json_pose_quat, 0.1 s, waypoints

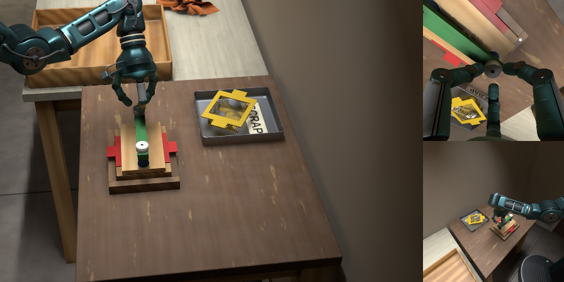R 568 -80 137, 0 -1 -100, 40 92 0, 34, tips 0 -25 152, 22 13 152, -22 13 152. Base. Camera -142 -1124 1061, 52 56 -64, 75 -66 2
{"arm": {"position": [0.568, -0.080, 0.137], "rotation": [0.002, 0.202, 0.979, -0.003], "gripper": 0.034, "thumb": [0.000, -0.025, 0.152], "index": [0.022, 0.013, 0.152], "middle": [-0.022, 0.013, 0.152]}, "base": [0.000, 0.000, 0.000]}

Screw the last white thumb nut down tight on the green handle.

{"arm": {"position": [0.569, -0.080, 0.136], "rotation": [0.002, 0.200, 0.980, -0.001], "gripper": 0.033}, "base": [0.000, 0.000, -0.001]}
